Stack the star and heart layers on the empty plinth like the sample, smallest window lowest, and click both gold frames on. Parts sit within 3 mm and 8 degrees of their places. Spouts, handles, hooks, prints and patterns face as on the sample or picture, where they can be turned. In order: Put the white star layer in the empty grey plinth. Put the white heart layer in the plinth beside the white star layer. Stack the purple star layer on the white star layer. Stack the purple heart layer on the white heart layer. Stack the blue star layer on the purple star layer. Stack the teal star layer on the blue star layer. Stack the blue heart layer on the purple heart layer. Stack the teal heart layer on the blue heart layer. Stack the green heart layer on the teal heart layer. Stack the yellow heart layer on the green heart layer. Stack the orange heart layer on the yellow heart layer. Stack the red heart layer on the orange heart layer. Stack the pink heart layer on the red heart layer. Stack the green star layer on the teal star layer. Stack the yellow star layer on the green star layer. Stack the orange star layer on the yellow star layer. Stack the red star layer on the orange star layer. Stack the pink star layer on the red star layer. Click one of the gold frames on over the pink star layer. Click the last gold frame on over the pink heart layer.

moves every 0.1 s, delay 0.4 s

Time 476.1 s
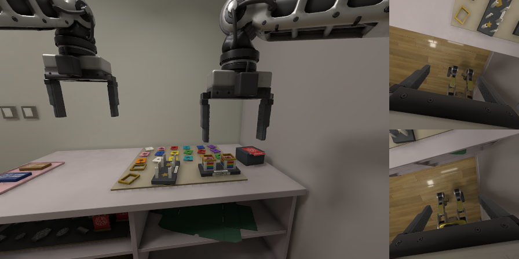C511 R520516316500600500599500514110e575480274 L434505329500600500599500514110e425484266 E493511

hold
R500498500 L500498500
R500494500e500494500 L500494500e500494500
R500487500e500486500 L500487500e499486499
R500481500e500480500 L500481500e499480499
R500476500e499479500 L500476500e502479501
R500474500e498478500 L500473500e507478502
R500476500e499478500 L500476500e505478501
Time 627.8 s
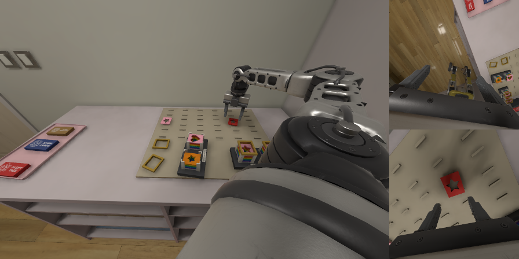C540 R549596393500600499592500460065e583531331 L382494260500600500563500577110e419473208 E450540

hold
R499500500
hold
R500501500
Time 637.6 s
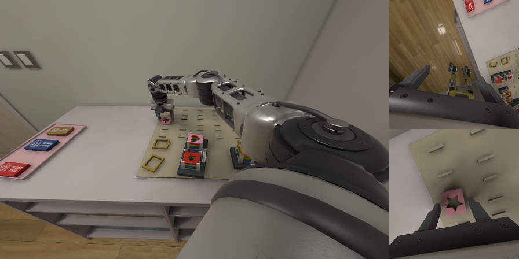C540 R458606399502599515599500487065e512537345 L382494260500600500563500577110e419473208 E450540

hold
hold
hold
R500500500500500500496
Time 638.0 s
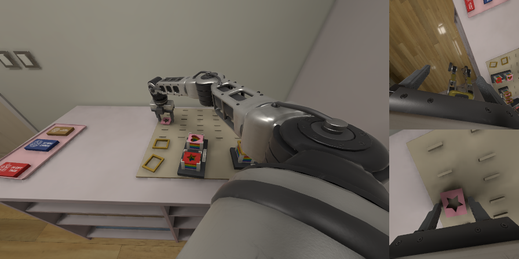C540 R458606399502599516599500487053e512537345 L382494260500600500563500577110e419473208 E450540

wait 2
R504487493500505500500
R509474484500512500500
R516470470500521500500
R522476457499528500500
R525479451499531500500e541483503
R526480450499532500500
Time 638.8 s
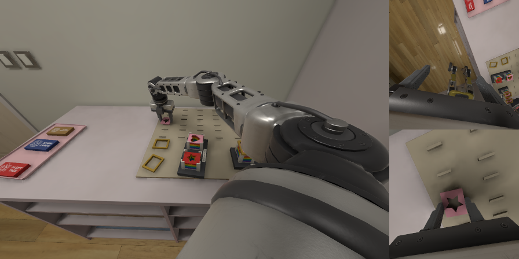C540 R459605398503599515599500484050e514536346 L382494260500600500563500577110e419473208 E450540

R526480449499532499500
R526480449499532499500
R525484449500532500500
R526489448500532500500
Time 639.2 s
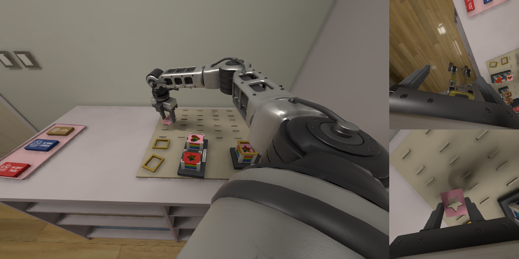C540 R467594382507599514586501450050e530529349 L382494260500600500563500577110e419473208 E450540

R526494446499532499500
R526497446499532499500
R526499446499532500500
R525502448499531500500e518499494
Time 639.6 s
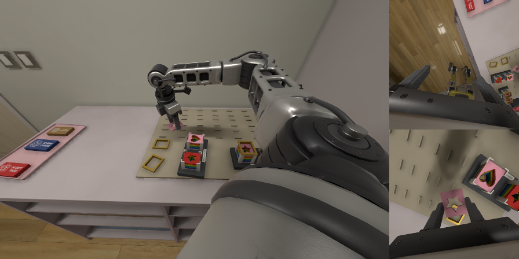C540 R479586361513599509555501416050e543526348 L382494260500600500563500577110e419473208 E450540

R520509458499524500500
R513515472499516500500
R506514486
R501509496
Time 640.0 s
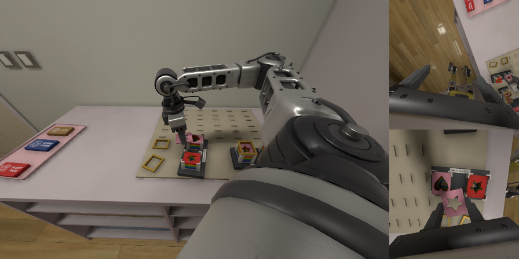C540 R490584338515599503511501401050e553527346 L382494260500600500563500577110e419473208 E450540

R500504500
hold
R500500500500501500500
hold
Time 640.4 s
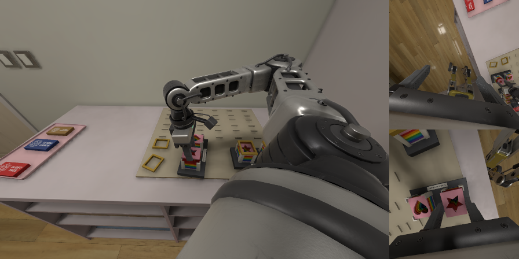C540 R496588326515599498486500401050e557527345 L382493260500600500563500577110e419473209 E450540

hold
R500502500
R500505500
R500506500
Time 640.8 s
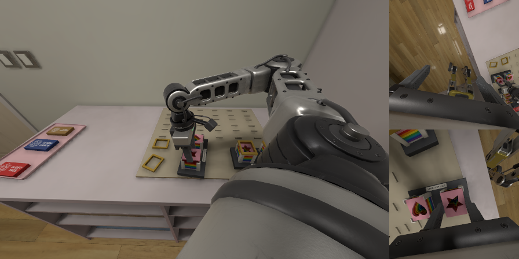C540 R496589326515599498486500401050e557527345 L382493260500600500563500577110e419473209 E450540

R500506500
R500506500
R500507500
hold
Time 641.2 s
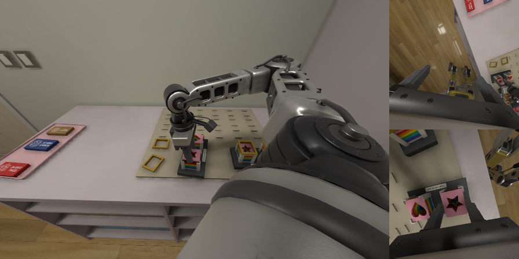C540 R496590326515599498485500401050e557528345 L382493260500600500563500577110e419473208 E450540

hold
hold
R500500500500500500515
hold
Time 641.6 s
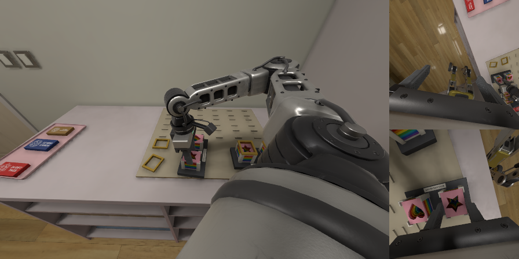C540 R496593326515599498486500401050e557528345 L382493260500600500563500577110e419473208 E450540

hold
hold
hold
hold
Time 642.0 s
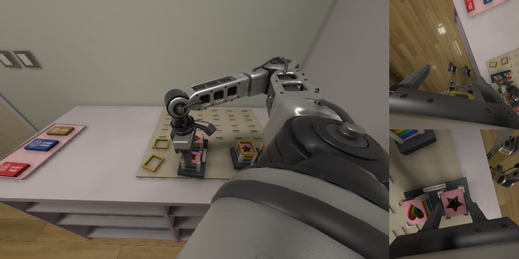C540 R496593326515599498486500401065e557528345 L382493260500600500563500577110e419473208 E450540

R496485500500494500506
R490473501500486501500
R472476504500472504500
R454489506499459505500
R444502506498451505500
R444513506497450506500e455500505
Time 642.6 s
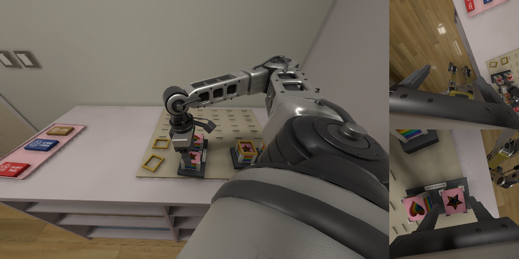C540 R495589326515599499491500400071e556528345 L382493260500600500563500577110e419473208 E450540

R449523505496450506500e463505503
R454529504496453505500e465511501
R467531502497465503500e474513500
R480527502498479502500
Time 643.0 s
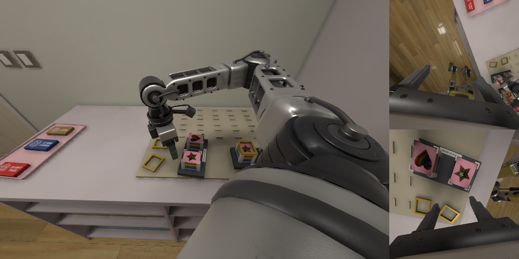C540 R476586328508600503550499413071e543525348 L382494260500600500563500577110e420473208 E450540

R492517501499490501500
R498507500
hold
hold
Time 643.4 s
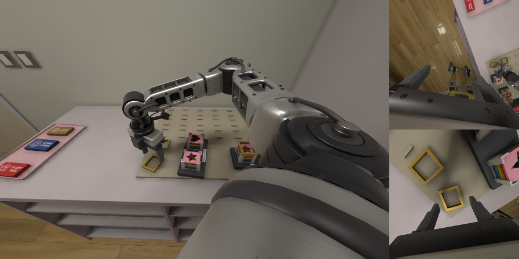C540 R459598329501600501589499455071e528529349 L382494260500600500563500577110e420473208 E450540

hold
R500507500
R500514500
R500517500
R499515499500500501500
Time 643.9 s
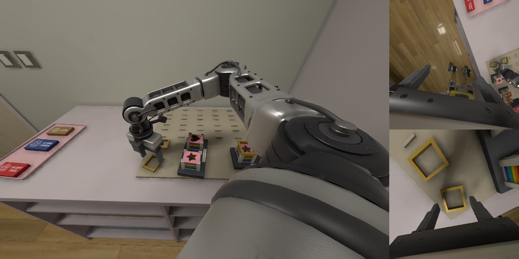C540 R458601329500600500592500460071e526531349 L382494260500600500563500577110e419473208 E450540

R500510499
hold
hold
R500499500500500500472
